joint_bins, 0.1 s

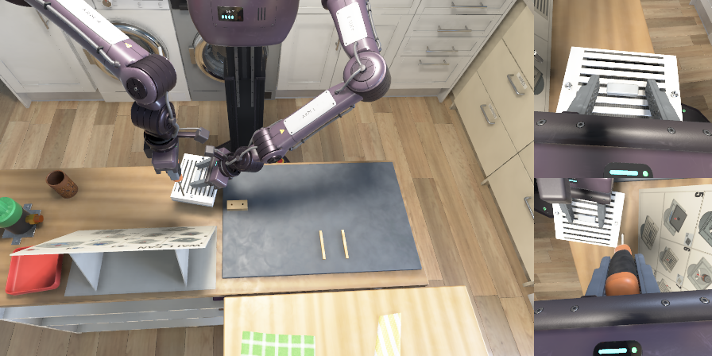R joints 121 36 -127 106 -67 18 -117, 481 -186 275, 1 0 -100, 100 4 1, 29. L joints 77 13 -122 84 -10 16 -117, 400 -156 103, -16 -75 -64, -98 21 0, 58. Torso joints 897. Base. Camera 916 -11 1000, -48 6 -87, 6 100 4

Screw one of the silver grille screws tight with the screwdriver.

129 126 126 130 130 128 109 0 128 128 128 128 128 128 128 135 128 128 128 128
